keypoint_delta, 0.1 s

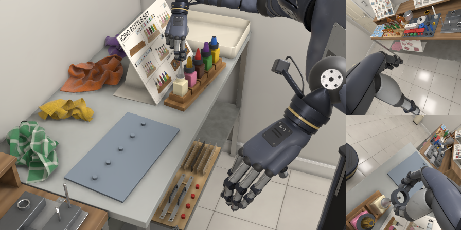R 28 780 1360, 0 100 0, -16 0 -99, 35, tips 15 21 124, 24 71 125, 6 72 125, -10 43 56, -22 42 51. L 145 560 523, 0 100 0, 90 0 44, 96, tips 15 12 123, 21 -106 124, 4 -106 125, -13 -107 122, -28 -104 102. Camera 997, 0 62 79, 100 0 0

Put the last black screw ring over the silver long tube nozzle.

R500536500491500486508500514t501514497i499492498m500493498r500500500l501499501 L499500500500500500501501500
